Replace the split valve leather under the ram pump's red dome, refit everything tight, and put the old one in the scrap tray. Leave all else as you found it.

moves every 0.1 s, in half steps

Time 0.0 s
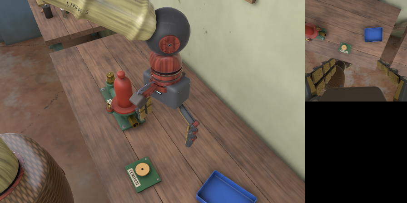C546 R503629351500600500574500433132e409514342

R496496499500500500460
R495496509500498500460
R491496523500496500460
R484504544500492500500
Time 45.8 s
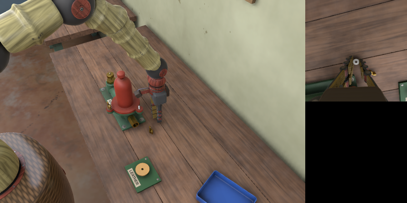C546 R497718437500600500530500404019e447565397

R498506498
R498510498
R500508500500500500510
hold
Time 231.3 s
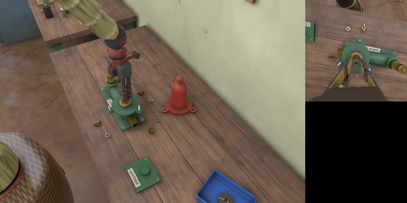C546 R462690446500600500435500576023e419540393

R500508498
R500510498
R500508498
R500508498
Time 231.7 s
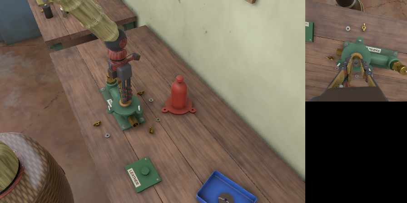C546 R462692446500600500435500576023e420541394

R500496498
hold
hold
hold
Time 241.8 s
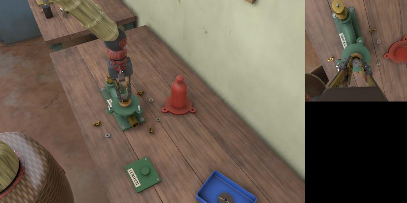C546 R462692446500600500599500513024e419541393

R499498492500616500500
R497498492500614500500
R497498493500614500500
R497498493500614500500
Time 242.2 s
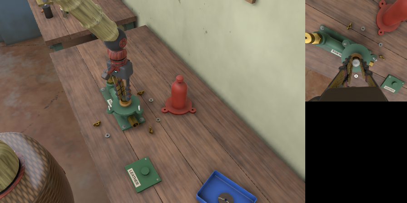C546 R462692446500600500579500438024e419541393

R497498493500616502500
R497498493500616502500
R497498495500614502500
R497498495500614500500
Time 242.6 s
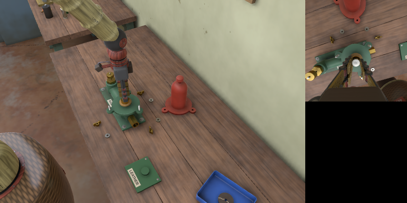C546 R462692445500600500511500401024e419541393

R497498495502614500500
R497498495502616500500
R496498497502616500500
R496498497502614500500
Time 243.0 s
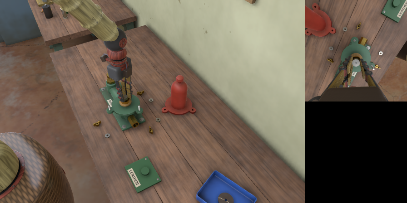C546 R462692445500600499436500423024e419541393

R496498497502614500500
R498498498502614500500
R498498498502616500500
R498498498502616500500
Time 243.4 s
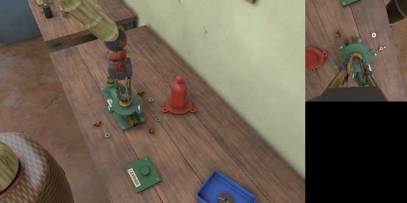C546 R462692445500600499400500492024e419541393

R498498498502614500500
R500498498502606500511
R500498498500570500500
hold
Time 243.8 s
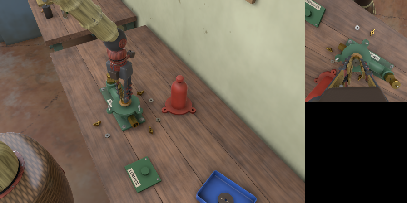C546 R462692445500600499414500550026e419541393

hold
hold
hold
R499496496500492500500
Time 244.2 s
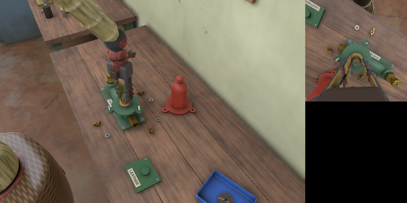C546 R462692445500600500413500550035e420541393

R499496496500456500500
R500496498500416500500
R500498498502392500500
R500498498502386500500
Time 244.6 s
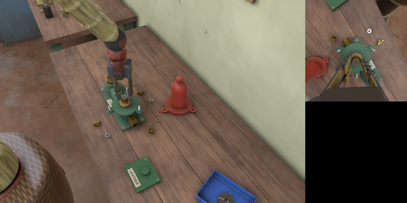C546 R462692445500600500400500494035e419541393

R501498496500386500500
R501496496500386500500
R500496498500386500500
R500496498500386500500
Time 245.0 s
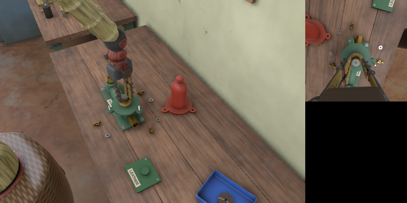C546 R462692445500600500435500424035e420541393

R500496498500386500500
R499496496500386500500
R499496496500386500500
R501498496500386500500
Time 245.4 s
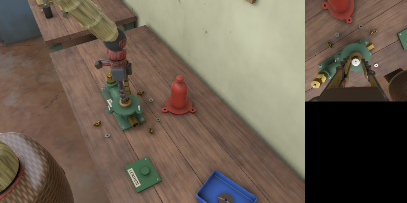C546 R462692445500600500509500400035e419541393

R500498498500388500500
R500498498500388500500
R500496498500386500500
R501496496500386500500
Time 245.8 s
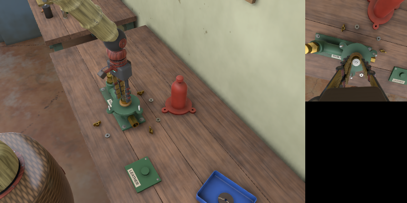C546 R462692445500600500577500436035e419541393

R501496496500386500500
R501496496500386500500
R500496498500386500500
R500498498500386500500
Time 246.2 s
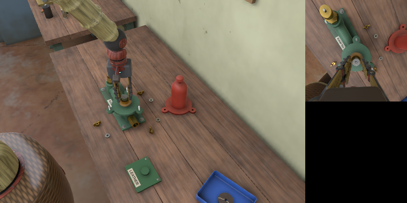C546 R462692445500600500599500511035e419541393

R498498498500386500500
R499498496500386500500
R501496496500386500500
R501496496500386500500
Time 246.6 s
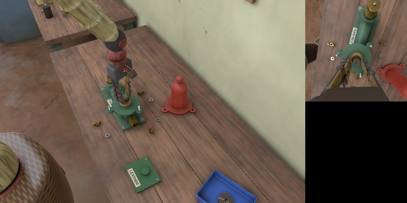C546 R462692445500600500562500579035e419541393

R500496498500386500500
R500496498500386500500
R500496498500388500500
R501498496502388500500
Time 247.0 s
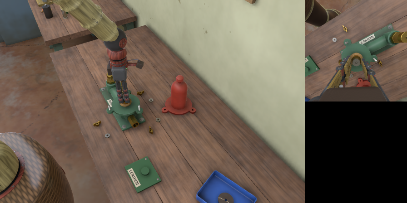C546 R462692445500600499487501599035e419541393

R499498496502386500500
R499496496500392500500
R500496498500430500500
R500496498500472500500
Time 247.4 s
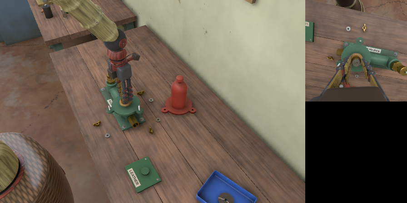C546 R462692445500600500433500574035e419541393

hold
R501496496500500500481
hold
hold
hold
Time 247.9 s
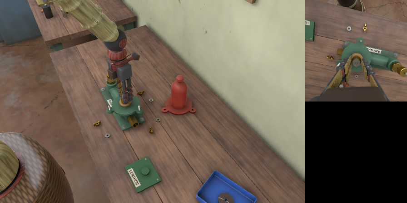C546 R462692445500600500432500574032e419541393

hold
hold
hold
hold
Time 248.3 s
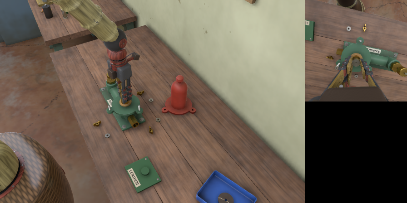C546 R462692445500600500433500574025e420541393

hold
hold
hold
hold
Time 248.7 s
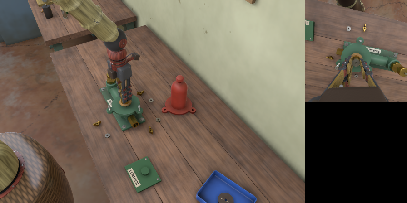C546 R462692445500600500433500574024e420541393

R501498496500546500500
R501498496500592500500
R501498496500618500500
R501498496500620500500
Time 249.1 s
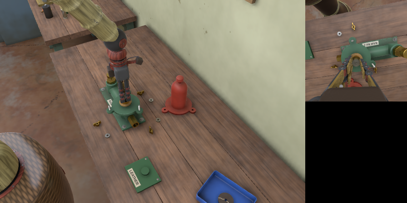C546 R462692446500600500476500597024e420541393

R501498496500620500500
R501498494500620500500
R501498494500620500500
R501498494500620500500
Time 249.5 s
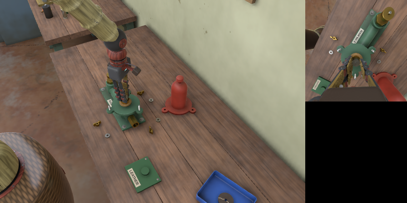C546 R462692446500600500556500583024e420541393

R499498494500620500500
R499498494500620500500
R499498494500620500500
R499498494500620500500
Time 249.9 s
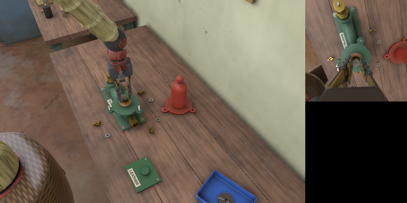C546 R462692446500600500599500515024e419541393

R497498493500620500500
R497498493500620500500
R497498493500620500500
R497498493500620502500
